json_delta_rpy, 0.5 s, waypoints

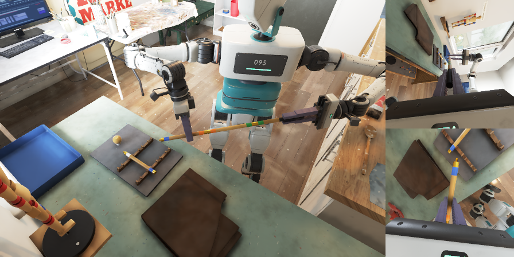R 443 -247 998, 20 21 -95, -95 -19 -25, 14. L 359 103 1061, 23 -96 -15, -3 -16 99, 14. Base. Camera 971 -147 1612, -68 -11 -73, -15 99 -1

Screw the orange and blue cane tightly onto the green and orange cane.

{"right": {"position": {"x": 0.0, "y": 0.2, "z": -0.3}, "rotation": {"roll": -2.1, "pitch": 8.4, "yaw": 1.1}, "grip": 0.07}, "left": {"position": {"x": 0.0, "y": -1.4, "z": 0.6}, "rotation": {"roll": 30.8, "pitch": -57.7, "yaw": -27.9}, "grip": 0.00}, "base": {"forward": 0.3, "left": -0.1, "turn_left": 0.0}}
